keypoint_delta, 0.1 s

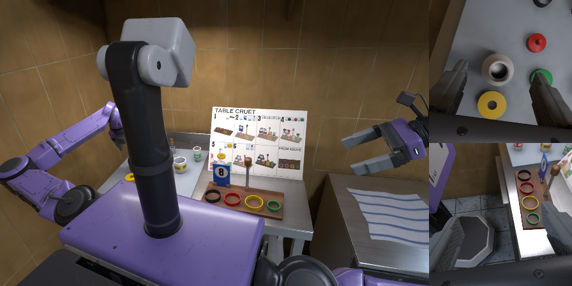R 321 307 476, -81 53 25, 24 -11 97, 94. L -391 507 904, 1 91 40, 100 0 -2, 76. Base. Camera 648, -2 48 87, 100 3 0

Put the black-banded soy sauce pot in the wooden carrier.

R500500500 L500506503501500500501500500 B500500500
